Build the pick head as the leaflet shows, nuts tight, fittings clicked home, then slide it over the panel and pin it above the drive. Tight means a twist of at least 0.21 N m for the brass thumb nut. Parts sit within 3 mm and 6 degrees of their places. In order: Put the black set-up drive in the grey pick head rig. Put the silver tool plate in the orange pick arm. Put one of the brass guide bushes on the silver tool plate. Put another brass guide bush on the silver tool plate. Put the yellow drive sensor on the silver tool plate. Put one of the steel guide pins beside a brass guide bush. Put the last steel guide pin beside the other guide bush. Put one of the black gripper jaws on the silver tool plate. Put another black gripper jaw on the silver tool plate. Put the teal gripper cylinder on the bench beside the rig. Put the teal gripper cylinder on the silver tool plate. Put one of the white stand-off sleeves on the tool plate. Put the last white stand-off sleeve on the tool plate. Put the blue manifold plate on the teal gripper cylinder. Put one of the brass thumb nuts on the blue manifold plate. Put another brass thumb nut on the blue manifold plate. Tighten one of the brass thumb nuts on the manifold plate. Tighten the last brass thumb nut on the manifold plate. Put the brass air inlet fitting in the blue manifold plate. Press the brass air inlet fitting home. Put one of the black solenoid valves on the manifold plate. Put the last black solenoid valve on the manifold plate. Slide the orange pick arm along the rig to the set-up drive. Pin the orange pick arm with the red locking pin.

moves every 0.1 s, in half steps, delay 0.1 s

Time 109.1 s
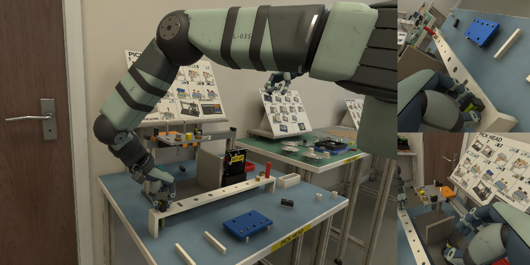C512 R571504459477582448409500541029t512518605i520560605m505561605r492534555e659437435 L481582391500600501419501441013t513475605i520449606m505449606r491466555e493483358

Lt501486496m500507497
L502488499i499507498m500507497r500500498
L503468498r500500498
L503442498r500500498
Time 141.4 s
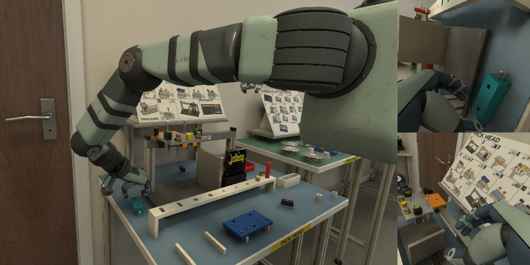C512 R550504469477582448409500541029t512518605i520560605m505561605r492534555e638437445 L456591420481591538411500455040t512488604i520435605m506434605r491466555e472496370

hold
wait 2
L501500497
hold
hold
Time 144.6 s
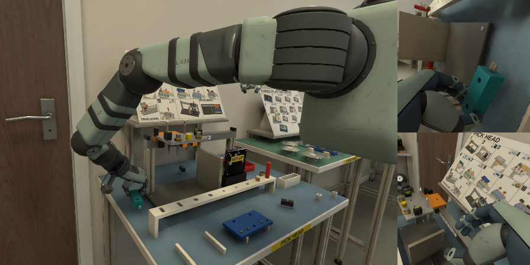C512 R550504469477582448409500541029t512518605i520560605m505561605r492534555e637437445 L455590422481590538411500454020t513478604i520444605m505444605r491466550e472496370

L502486499
L501494497t501482494r500499498
hold
hold
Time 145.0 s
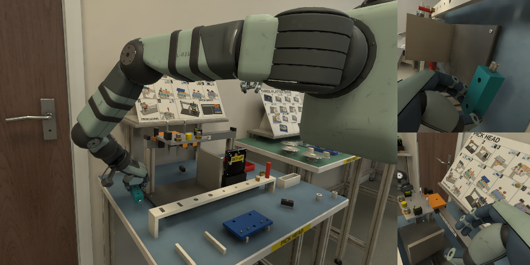C512 R550504469477582448409500541029t512518605i520560605m505561605r492534555e637437445 L455587422481590538411500454020t513478604i520444605m505444605r491465548e473492371

L500492496496492498500
L497484490494480494500
L492476479492466491500
L488472468488456488500
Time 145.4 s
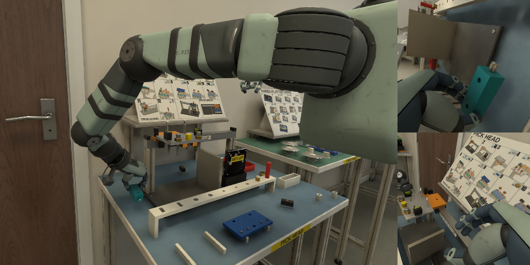C512 R550504469477582448409500541029t512518605i520560605m505561605r492534555e637437445 L454586421480592535414501449020t513477604i520444605m505444605r491464547e473490371

L486468460487450486500
L486468457487448486500
L487468459486448485500
L488466460486448485500
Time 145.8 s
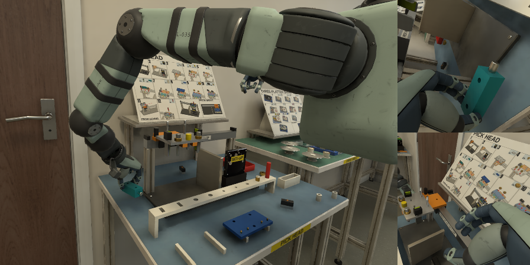C512 R550504469477582448409500541029t512518605i520560605m505561605r492534555e638437445 L451580413479596520437502423020t513477604i520444605m505444605r491464547e472478368

L488464460490448483500
L487462459494448482500
L485462455496450481500
L485462455496450481500
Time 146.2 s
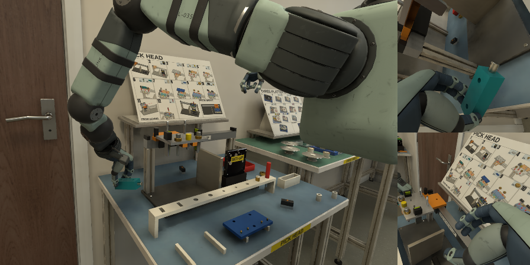C512 R550504469477582448409500541029t512518605i520560605m505561605r492534555e637437445 L448572404488599505475502403020t512477604i520444605m505444605r491464547e472465361

L485466458497456483500
L486468464497464488500
L489476469497476490500
L495482480499486494500
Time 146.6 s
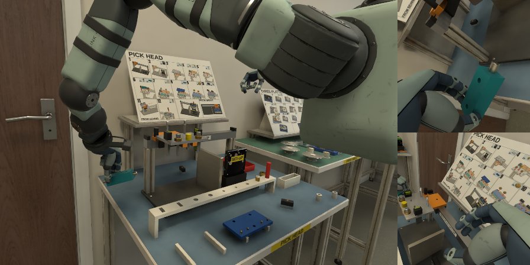C512 R550503469477582448409500541029t512518605i520560605m505561605r492534555e637437445 L445566396497600501502501400020t512477604i520444605m505444605r491464547e473459356

L497490488499492498500
hold
L502498499500500500500
hold
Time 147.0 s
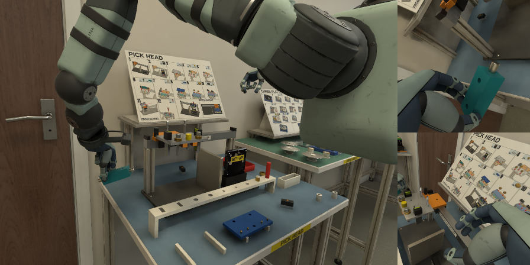C512 R550504469477582448409500541029t512518605i520560605m505561605r492534555e637437445 L444564393500600500509500400020t512477604i520444605m505444605r491464547e473457354

B499499500
B492495500
B479487500
B467478500
B460473501
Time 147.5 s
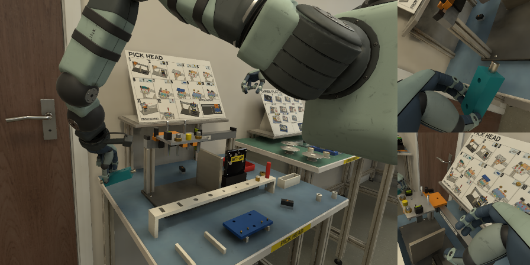C512 R554504467478582448409501541029t512518605i520560605m505561605r492534555e646437442 L448566392501600499509499400020t512477604i520444605m505444605r491464547e481457351

B460473501
B467478500
B480487500
hold
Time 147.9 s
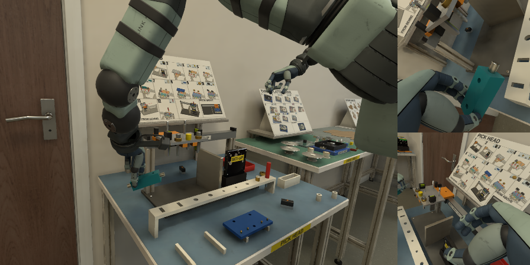C512 R574503459476582448409499541029t512518605i520560605m505561605r492534555e659437437 L467563384499600500509500400020t512477604i520444605m505444605r491464547e495457346

hold
hold
hold
hold
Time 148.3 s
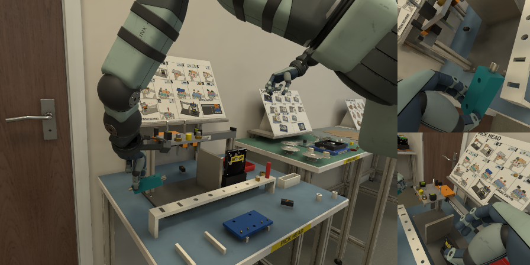C512 R571504460477582448409501541029t512518605i520560605m505561605r492534555e660437437 L466565385500600499509499400020t512477604i520444605m505444605r491464547e496458345

hold
hold
hold
hold
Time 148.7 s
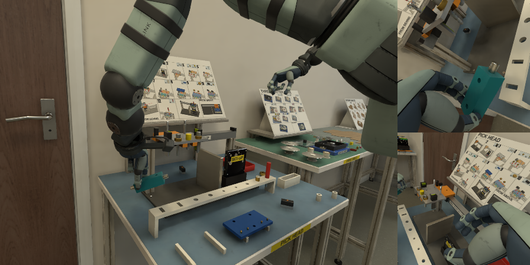C512 R574503459477582448409500541029t512518605i520560605m505561605r492534555e661437436 L468564384499600500509500400020t512477604i520444605m505444605r491464547e496457345

hold
L510482506
L521464516
L530444531499496503500
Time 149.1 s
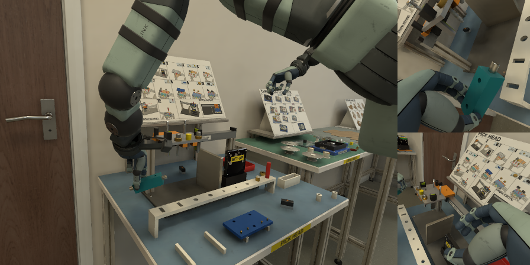C512 R573503459477582448409500541029t512518605i520560605m505561605r492534555e661437436 L468563385500600500509500400020t512477604i520444605m505444605r491464547e498454346

L537432543499492505500
L535420552497486511500
L530414555496478514500
L523412556496472516500
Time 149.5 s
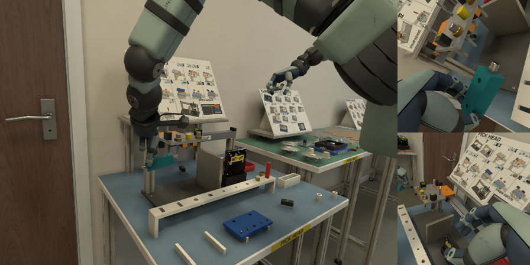C512 R573504460477582448409500541029t512518605i520560605m505561605r492534555e661437436 L474551393496600499515499401020t512477604i520444605m505444605r491464547e507444350

L519416561495468519500
L520428570494466522500
L524444581492464521500
L535466588490466519500
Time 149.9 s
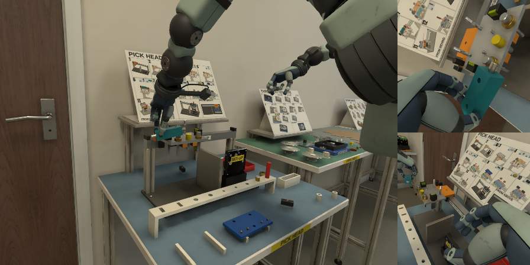C512 R573503459477582448409500541029t512518605i520560605m505561605r492534555e661437436 L477534406483598493536499407020t512477604i520444605m505444605r491464547e529432359

L541484587491470517500e574520563
L541504571494476513500e534524543
L533514553497482511500e507526533
L519520528500488507500e496526525
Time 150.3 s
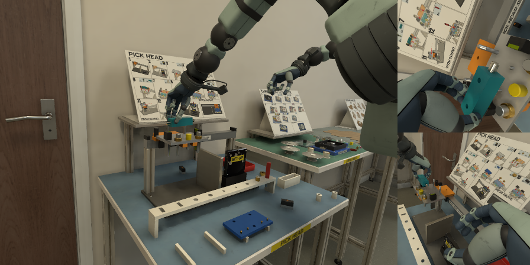C512 R574504460477582448409500541029t512518605i520560605m505561605r492534555e661437436 L485531423474595481555499416020t512477604i520444605m505444605r491464547e545435372

L509518511499494503500e492520518
L503512501e493512511
Le496506505
L501498497501500502500
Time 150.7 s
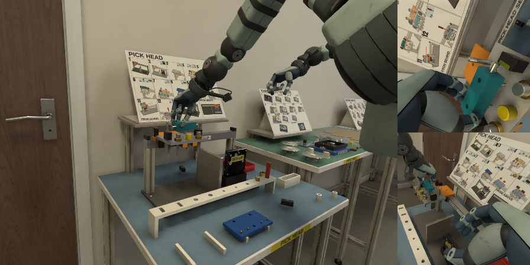C512 R573503460477582448409500541029t512518605i520560605m505561605r492534555e661437436 L488534427472594479559499420020t512477604i520444605m505444605r491464547e544438375

hold
hold
hold
hold
L497498495
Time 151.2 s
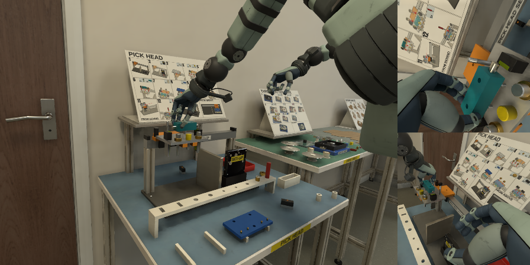C512 R573504460477582448409500541029t512518605i520560605m505561605r492534555e661437436 L488534427471593479559500420020t512477604i520444605m505444605r491464547e545438375

hold
hold
hold
L500500496
L497504495e483504498
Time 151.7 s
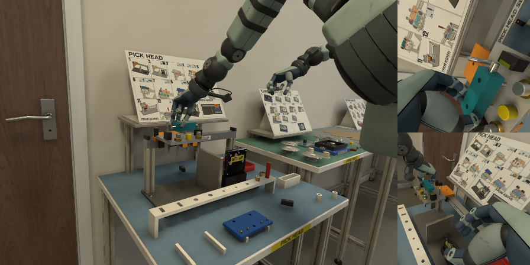C512 R573504460477582448409500541029t512518605i520560605m505561605r492534555e661437436 L487534427471593479559500420020t512477604i520444605m505444605r491464547e544438375

L497506495500502500500e475504496
L495504496e475504496
L498504497502502499500e482504497
L500504496
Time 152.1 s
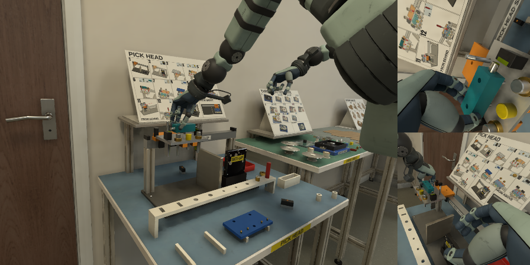C512 R573504460477582448409500541029t512518605i520560605m505561605r492534555e661437436 L487536427471594480559500419020t512477604i520444605m505444605r491464547e540438374

hold
L501502497
hold
L499502498
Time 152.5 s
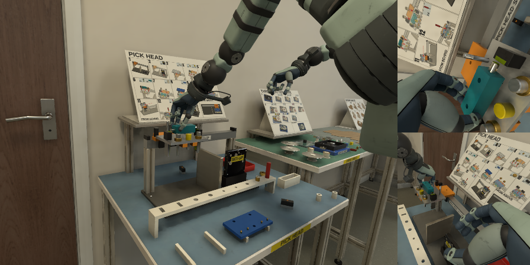C512 R573504460477582448409500541029t512518605i520560605m505561605r492534555e661437436 L487537427471594480558500419020t512477604i520444605m505444605r491464547e540439374

L499504498
L500506496
L500506496
L501506497
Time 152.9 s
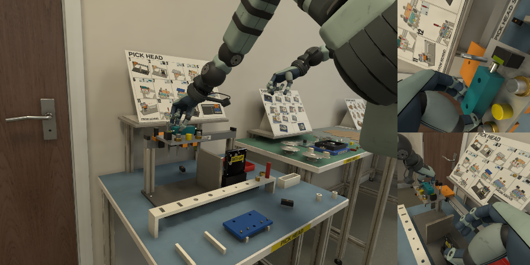C512 R573504460477582448409500541029t512518605i520560605m505561605r492534555e661437436 L487538427471594480558500419020t512477604i520444605m505444605r491464547e540439375

L501504497
L501502497
L501502497
L501504497
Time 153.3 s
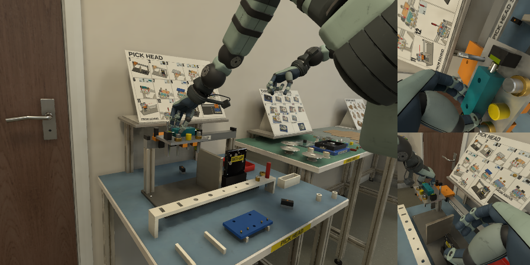C512 R573504460477582448409500541029t512518605i520560605m505561605r492534555e661437436 L487539427471594480558500419020t512477604i520444605m505444605r491464547e539440375

L500506496
L500508496
L501506497
hold
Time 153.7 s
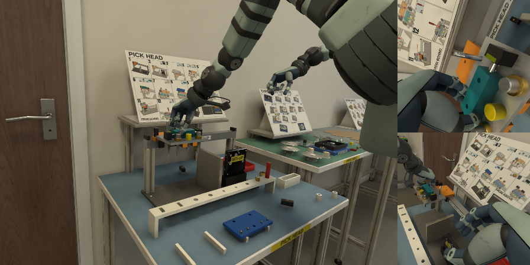C512 R573504460477582448409500541029t512518605i520560605m505561605r492534555e661437436 L487541427471594480558500419020t512477604i520444605m505444605r491464547e539441376

hold
Ri500501500 Lt501491498i499505499m500505499
L500500496t501500500i500501500m500501500
Lt500501500i500499500m500499500
hold
Lt500501500i500499500m500499500
Li500499500m500499500
Lt500503500i500497500m500497500
L499500498
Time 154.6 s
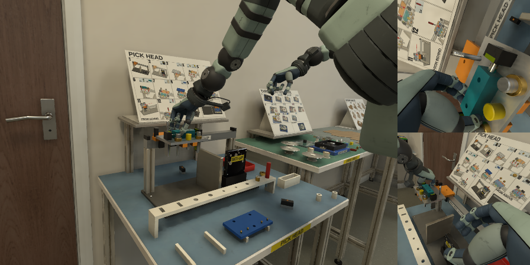C512 R573504460477582448409500541030t512518605i520561605m505561605r492534555e661437436 L487541427471594480558500419025t512480604i521441605m506441605r491464547e539441376

Lr500500501
Lr500501503
R502500496503494501500 L500488496
R507504496505484501500 L500470496
